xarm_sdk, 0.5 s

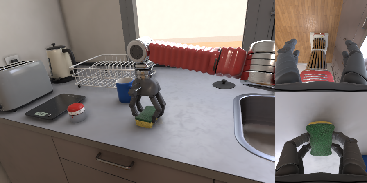R 486 -597 19, 0 0 -100, 100 -9 0, 40, tips 18 -29 147, 18 27 146, -18 27 146, -18 -29 146. L 469 -40 285, 0 0 -100, 0 -100 0, 126, tips 18 74 147, 18 -74 147, -18 -74 147, -18 74 147. Camera 255 -92 357, 42 -81 -40, -90 -42 -11
right.set_servo_cartesian([486.3, -596.6, 19.4, -180.0, -0.2, 84.7])
right.set_gripper_position(272)
right.move_thumb(18.4, -28.9, 146.6)
right.move_index(18.4, 27.4, 146.4)
right.move_middle(-18.4, 27.4, 146.1)
right.move_ring(-18.4, -29.0, 146.4)
left.set_servo_cartesian([469.1, -40.0, 284.9, 179.9, 0.0, 0.0])
left.set_gripper_position(850)
left.move_thumb(18.4, 74.0, 146.6)
left.move_index(18.4, -74.0, 146.6)
left.move_middle(-18.4, -74.0, 146.6)
left.move_ring(-18.4, 74.1, 146.5)

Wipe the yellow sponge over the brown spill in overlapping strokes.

right.set_servo_cartesian([506.5, -607.2, 17.1, -180.2, 0.0, 84.8])
right.set_gripper_position(188)
right.move_thumb(18.4, -25.8, 146.5)
right.move_index(18.4, 25.3, 146.4)
right.move_middle(-18.4, 25.3, 146.1)
right.move_ring(-18.4, -24.6, 146.6)
left.set_servo_cartesian([469.8, -40.2, 284.7, 180.0, 0.0, 0.0])
